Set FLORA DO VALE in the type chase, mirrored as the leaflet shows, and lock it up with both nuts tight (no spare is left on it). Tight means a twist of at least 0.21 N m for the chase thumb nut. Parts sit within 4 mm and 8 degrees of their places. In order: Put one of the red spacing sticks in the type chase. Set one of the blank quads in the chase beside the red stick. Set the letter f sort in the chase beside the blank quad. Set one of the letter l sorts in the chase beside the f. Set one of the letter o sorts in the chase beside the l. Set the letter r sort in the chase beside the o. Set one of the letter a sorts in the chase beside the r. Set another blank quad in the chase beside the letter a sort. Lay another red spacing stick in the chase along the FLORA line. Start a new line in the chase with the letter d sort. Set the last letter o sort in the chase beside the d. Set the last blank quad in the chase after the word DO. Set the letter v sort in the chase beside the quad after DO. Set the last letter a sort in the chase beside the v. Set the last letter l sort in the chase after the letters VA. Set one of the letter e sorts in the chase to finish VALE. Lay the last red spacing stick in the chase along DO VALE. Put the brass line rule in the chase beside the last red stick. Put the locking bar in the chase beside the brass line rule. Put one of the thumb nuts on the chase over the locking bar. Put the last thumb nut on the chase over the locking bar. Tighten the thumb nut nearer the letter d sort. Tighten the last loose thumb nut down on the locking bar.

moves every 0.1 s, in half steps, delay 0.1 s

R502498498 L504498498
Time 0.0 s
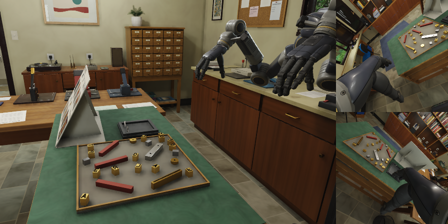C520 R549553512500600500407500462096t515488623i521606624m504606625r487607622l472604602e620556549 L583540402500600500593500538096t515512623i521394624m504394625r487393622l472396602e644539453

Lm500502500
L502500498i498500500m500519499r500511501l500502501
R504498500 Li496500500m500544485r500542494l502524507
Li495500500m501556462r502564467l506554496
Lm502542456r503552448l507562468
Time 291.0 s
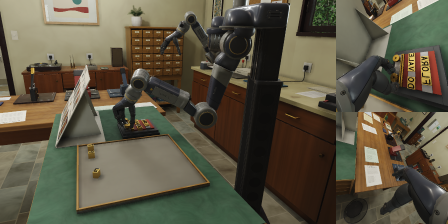C520 R506539636500600500405500530096t515488623i521606624m504606625r487607622l472604602e579543655 L456604497506600497583493445035t516479625i524429625m506429625r490459559l478460554e539588482

L500500498500416500500l500500502
L500500498500416500500m501500500r500500502l500500502
L502500498500416500500r500500502
L502500498500416500500r500500502
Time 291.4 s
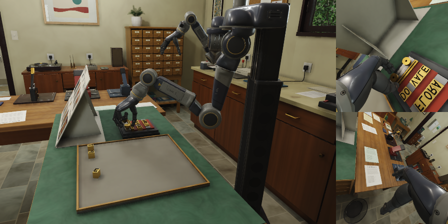C520 R506539636500600500405500530096t515488623i521606624m504606625r487607622l472604602e579543655 L456605497507600501600493506035t515478625i524428625m506428625r490460564l478460557e545589485

L500500498500416500500l500500502
L501500496500414500500
L501500496500420500500
L502500498500452500500
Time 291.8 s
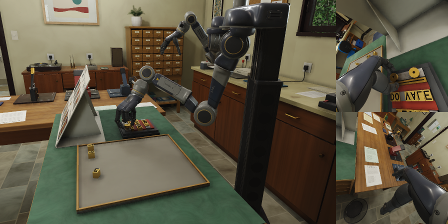C520 R506539636500600500405500530096t515488623i521606624m504606625r487607622l472604602e579543655 L456605497505600504581493559035t515478625i524428625m507428625r490459566l478461559e542588489

L502500498500484500500
hold
hold
Lt500495500i500504500m500504500
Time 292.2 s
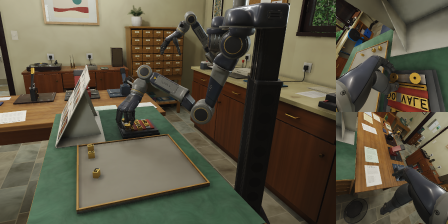C520 R506539636500600500405500530096t515488623i521606624m504606625r487607622l472604602e579543655 L456605497504600505566494575035t515478625i524428625m507428625r490459566l478461560e539587491

Lt500494500i500505500m500505500
Lt500494500i500505500
Lt500499500i500505500m500505500
Li500505500m500505500
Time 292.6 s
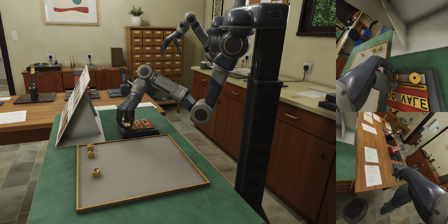C520 R506539636500600500405500530096t515488623i521606624m504606625r487607622l472604602e579543655 L456605497504600505566494575025t515473625i524433625m507433625r490459566l478461560e539587491

Li500505500m499500500
Lt500498499i500501499m500501499
Lt501489497i499504498m500504498r500500499l501500499
Lt501483495i499507497m500508497r500500497l501500497
Lt501487497i499507498m499507498
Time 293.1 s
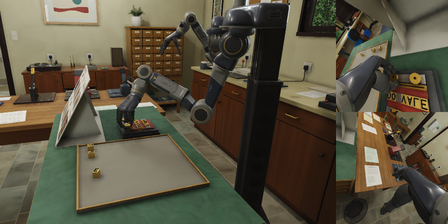C520 R506539636500600500405500530096t515488623i521606624m504606625r487607622l472604602e579543655 L456605497504600505566494575022t515473624i524436625m507435625r490459566l478461559e539587491

L502498498500506500500t501486496i499507498m499508497r500500497
L500498498500536500500r500500497l501500498
L500498498500568500500l501500498
L502498498500584500500r500500497l500500498
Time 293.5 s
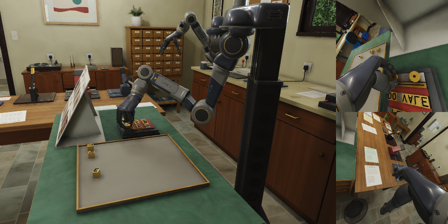C520 R506539636500600500405500530096t515488623i521606624m504606625r487607622l472604602e579543655 L456605497504600505570494571019t515471624i524437625m506435625r490460562l479460557e541588490

L502498498500588500500r500500497l500500498
L502498498502586500500t499485496i499507498m500508497l500500498
L500498498502586500500t499483495i499508498m500509497r499499498l500499498
L500498498500586500500t499480494i498509497m500510496l500499498
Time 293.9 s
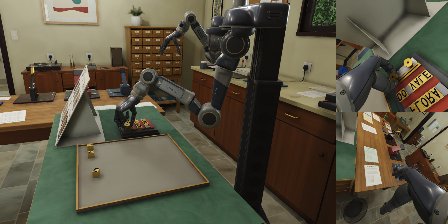C520 R506539636500600500405500530096t515488623i521606624m504606625r487607622l472604602e579543655 L456605497507600501599493516019t517471624i524437625m506436625r491460559l479460554e546589485

L502498498500586502500r500499498
L502498498502588500500r500499499l500499499
L501498496502588500500r500499499l500499499
L501498496502586500500
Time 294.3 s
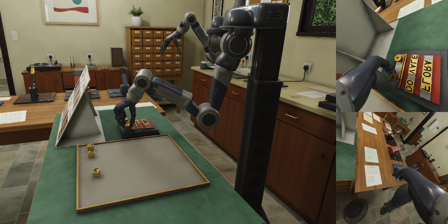C520 R506539636500600500405500530096t515488623i521606624m504606625r487607622l472604602e579543655 L456605497506600496583493445018t516471624i523438625m506436625r490459557l478459552e541588482

L500496498500580500500
L500496498500550500500t498481493r500499499
L500496498500518500500
hold
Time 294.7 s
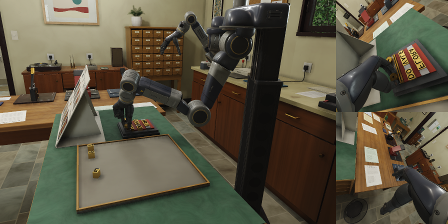C520 R506539636500600500405500530096t515488623i521606624m504606625r487607622l472604602e579543655 L457605497503600494545493411018t517471624i523438625m506436625r490458556l478458551e532585479

hold
L498496498500496498500t499490498i500504499m500505499
L498496498500494500500t500500501i500501500m500501500
L500496498500494500500t500501500i500498500m500499500
